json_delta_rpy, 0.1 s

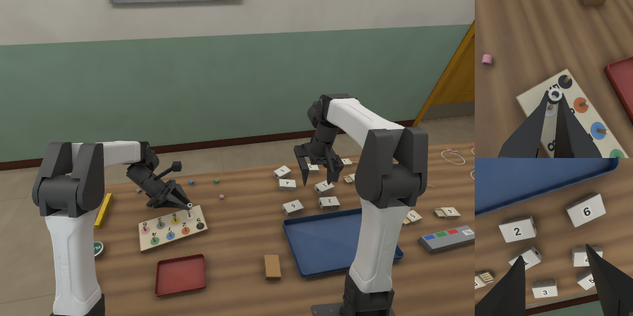R 395 -296 919, 1 2 -100, 0 100 2, 75. L 371 110 875, -31 -65 -69, -91 41 1, 15. Camera -76 -7 1453, 75 -6 -66, -8 -100 0

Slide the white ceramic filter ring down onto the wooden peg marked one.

{"left": {"position": {"x": 0.5, "y": 1.0, "z": -1.4}, "rotation": {"roll": -0.2, "pitch": 0.1, "yaw": 0.4}, "grip": 0.18}}
